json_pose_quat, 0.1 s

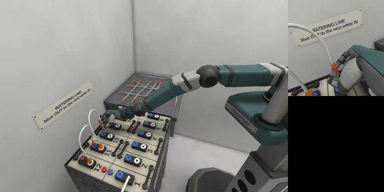R 196 843 939, -42 73 -53, 86 50 1, 2, tips 19 34 107, 19 58 109, 7 45 63. Base. Camera -372 671 1479, 84 -10 -54, -13 -99 -1
{"arm": {"position": [0.196, 0.843, 0.939], "rotation": [0.416, -0.434, -0.761, -0.245], "gripper": 0.002, "thumb": [0.019, 0.034, 0.107], "index": [0.019, 0.058, 0.109], "middle": [0.007, 0.045, 0.063]}, "base": [0.000, 0.000, 0.000]}

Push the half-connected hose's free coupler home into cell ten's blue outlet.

{"arm": {"position": [0.193, 0.848, 0.923], "rotation": [0.441, -0.433, -0.743, -0.258], "gripper": 0.000, "thumb": [0.021, 0.059, 0.089], "index": [0.024, 0.032, 0.087]}}
